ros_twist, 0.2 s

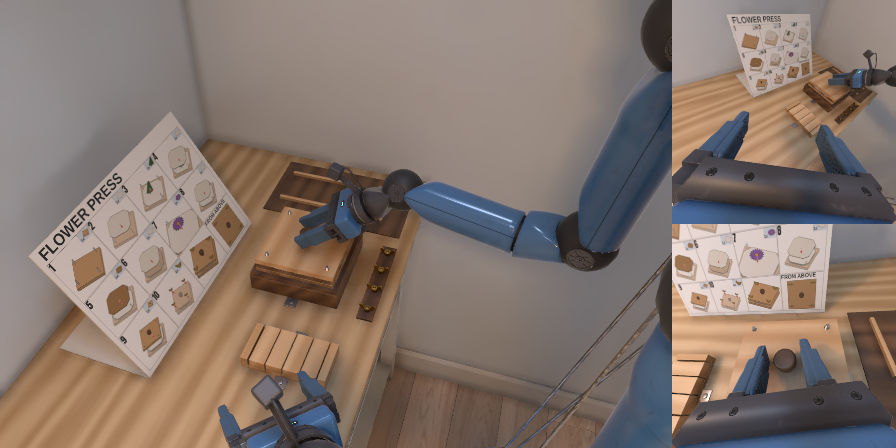R 596 -251 902, 81 15 -57, 18 -98 0, 44. L 472 206 1073, 61 -61 -50, -71 -71 0, 94. Base. Camera 265 556 1757, 23 -68 -69, -95 -31 0

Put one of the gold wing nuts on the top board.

right_twist: {linear: {x: -0.005, y: 0.001, z: 0.022}, angular: {x: 0.00, y: 0.00, z: 0.00}}
right_gripper: {position: 0.044}
left_twist: {linear: {x: 0.000, y: 0.000, z: 0.000}, angular: {x: 0.00, y: 0.00, z: 0.00}}
left_gripper: {position: 0.094}
cmd_vel: {linear: {x: 0.000, y: 0.000}, angular: {z: 0.00}}
